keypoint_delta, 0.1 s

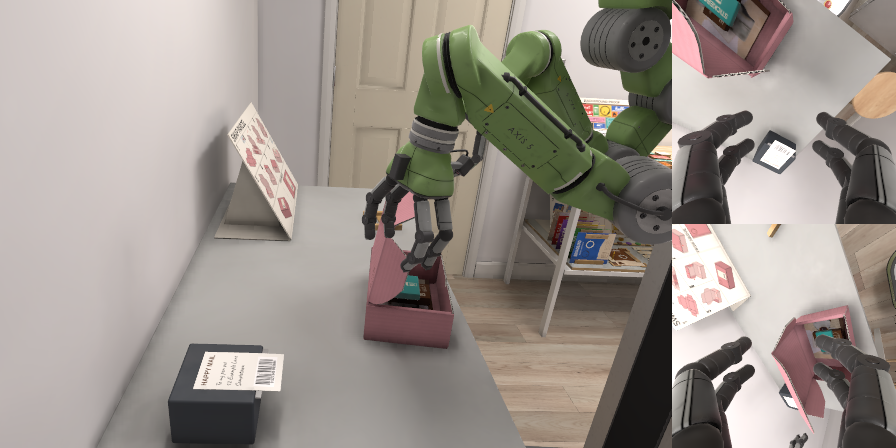R 227 263 974, -56 83 6, 74 53 -42, 71, tips 19 -43 146, 18 43 147, -18 44 147, -18 -44 146. L 107 302 631, -16 99 2, 51 11 -85, 71, tips 19 44 147, 18 -43 146, -18 -43 147, -18 43 147. Base. Camera 543, 2 40 92, 100 -6 0

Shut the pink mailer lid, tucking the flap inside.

R479487527531528524524505479m500500499r500500500 L500500500502501496497500504t500500500i500500500m500500500r500500500 B500500500
